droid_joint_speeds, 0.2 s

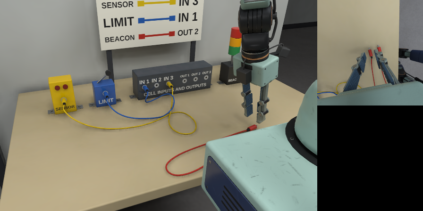R joints -6 40 -26 130 26 7 39, 387 -178 865, 6 -25 -97, -98 -21 -1, 32. Torso joints 422. Base. Camera -132 315 1250, 82 -31 -48, -36 -93 0

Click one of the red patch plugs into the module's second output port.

[0.11, 0.11, 0.14, -0.03, 0.02, -0.12, -0.02, 0.77, 0.000, 0.000, 0.000, 0.00]
